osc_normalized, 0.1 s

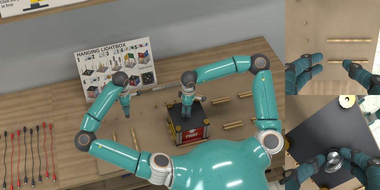R 399 13 175, 1 0 -100, -88 48 -1, 25, tips 0 -22 146, 12 21 147, -12 21 146. L 457 304 205, 0 0 -100, -100 5 0, 34, tips 0 26 146, 12 -25 147, -12 -25 146. Base. Camera -558 350 1549, 63 -8 -77, -22 -97 -8

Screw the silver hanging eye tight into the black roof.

[0.000, 0.000, -0.002, -0.007, -0.002, 0.332, 0.56, 0.000, -0.007, 0.000, 0.000, 0.006, 0.000, 0.000, 0.000, 0.000, 0.000, 0.000, 0.000, 0.000, 0.000, 0.000, 0.46, 0.000, 0.000, 0.000, 0.000, 0.000, 0.000, 0.000, 0.000, 0.000, 0.000, 0.000, 0.000]
